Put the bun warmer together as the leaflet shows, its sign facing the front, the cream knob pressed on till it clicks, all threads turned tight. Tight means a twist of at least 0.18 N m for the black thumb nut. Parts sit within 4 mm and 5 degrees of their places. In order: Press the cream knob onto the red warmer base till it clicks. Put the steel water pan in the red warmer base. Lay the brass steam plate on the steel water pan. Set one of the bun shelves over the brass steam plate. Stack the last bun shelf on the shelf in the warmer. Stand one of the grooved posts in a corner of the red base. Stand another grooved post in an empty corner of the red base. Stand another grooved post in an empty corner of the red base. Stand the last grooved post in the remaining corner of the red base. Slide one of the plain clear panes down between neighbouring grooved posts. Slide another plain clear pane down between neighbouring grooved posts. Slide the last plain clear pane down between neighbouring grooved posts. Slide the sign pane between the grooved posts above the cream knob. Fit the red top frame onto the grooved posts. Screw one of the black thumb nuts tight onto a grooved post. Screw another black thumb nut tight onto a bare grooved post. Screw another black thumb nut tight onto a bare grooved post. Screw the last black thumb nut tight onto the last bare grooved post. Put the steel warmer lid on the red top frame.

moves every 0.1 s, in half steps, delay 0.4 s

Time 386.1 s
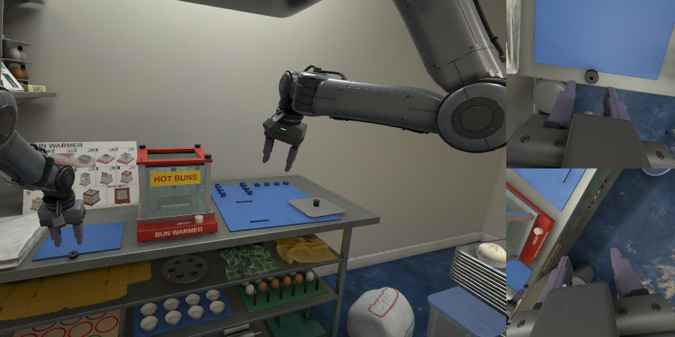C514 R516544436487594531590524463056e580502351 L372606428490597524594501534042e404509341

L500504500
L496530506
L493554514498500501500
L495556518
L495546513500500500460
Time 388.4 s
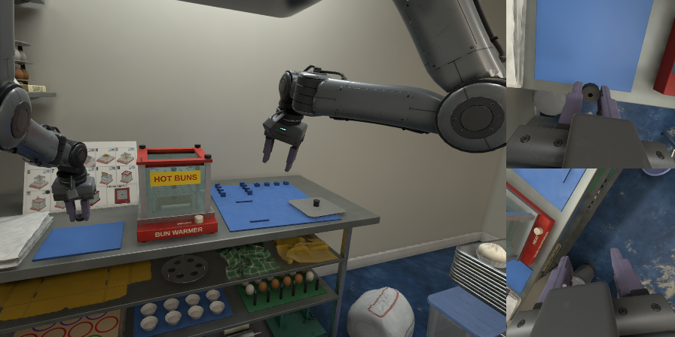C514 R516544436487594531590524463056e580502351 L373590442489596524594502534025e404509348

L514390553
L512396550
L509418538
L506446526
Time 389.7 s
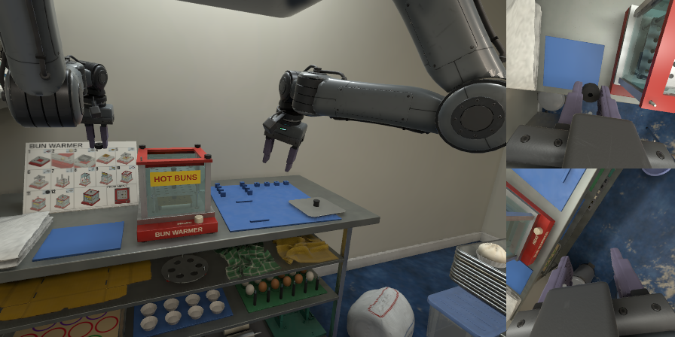C514 R516544436487594531590524463056e580502351 L379543464489597524594502534025e413504369

B516473485
B519468482
B522463480
B525458477
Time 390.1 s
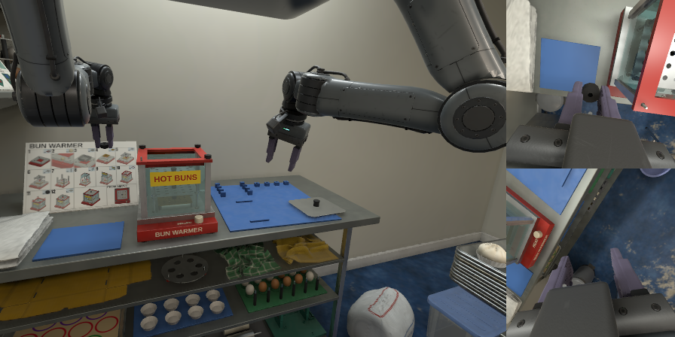C514 R520544438488594531589524462056e583502353 L382543469490597524595502532025e415504373

B527454475
B529450473
B530446471
B532443469
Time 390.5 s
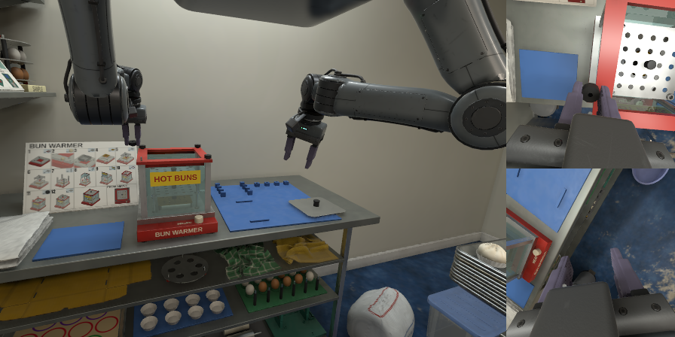C514 R535544449490594532587524457056e593502361 L399543487491597524596502527025e427504390

B533441468
B534440467
B535439467
B536439467
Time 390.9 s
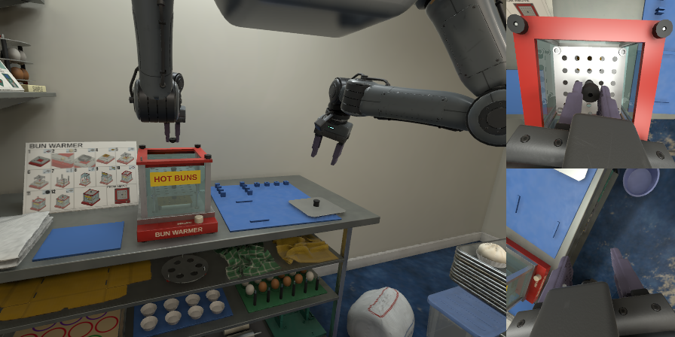C514 R559544465492594533583524450056e610502372 L427543514493597525598502519025e447504415

B535439467
B534440467
B533441468
B532443469
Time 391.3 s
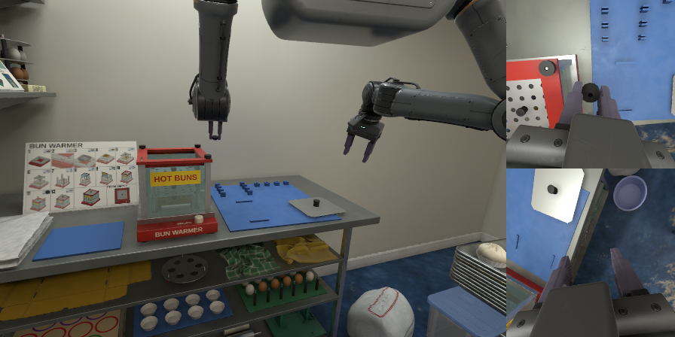C514 R591544481496594533578524442056e632502383 L465543543495597526600502509025e474504442

B531447471
B529450473
B527454475
B525458477
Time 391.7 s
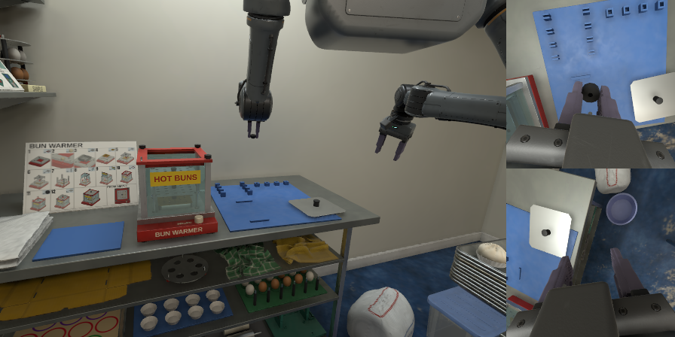C514 R624544494499594534572524435056e654502392 L505543569498597526600502499025e504504467

B522463479
B519468482
B515473485
B512479489
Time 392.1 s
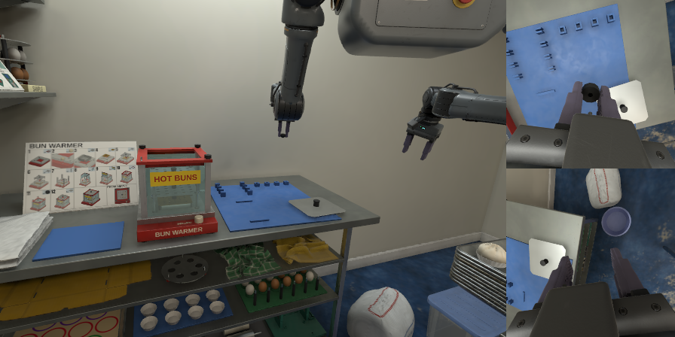C514 R653544502502594534566524429056e674502398 L540543587500597526600502491025e531504486

B509485492
B506491495
hold
hold
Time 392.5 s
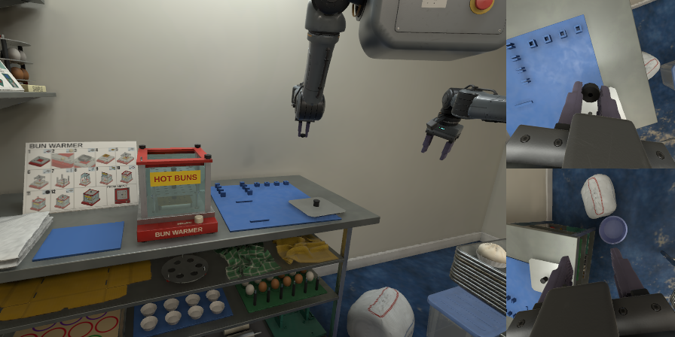C514 R672544506504594534562524425056e688502401 L565543597502597526599502485025e549504497

hold
hold
L495500498500498500500
L466500485500482500500
